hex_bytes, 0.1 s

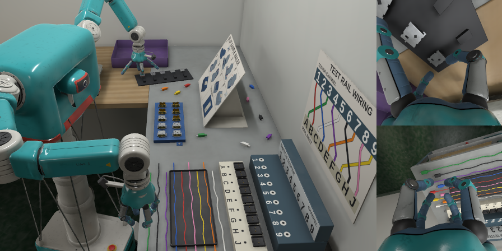R -112 703 580, -1 100 1, 83 0 56, 33, tips 0 -23 123, 22 0 123, 0 23 123, -23 0 123. L -245 841 1668, 1 100 0, 35 0 -94, 36, tips 0 25 111, 96 0 108, 0 -25 111, -96 0 108. Base. Camera 870, 1 58 82, 100 -2 0

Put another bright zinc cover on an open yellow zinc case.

800800800800800800BD7800800800800800800800800800800800800814808811800800800B68800800800800800800800800800800800800800800800
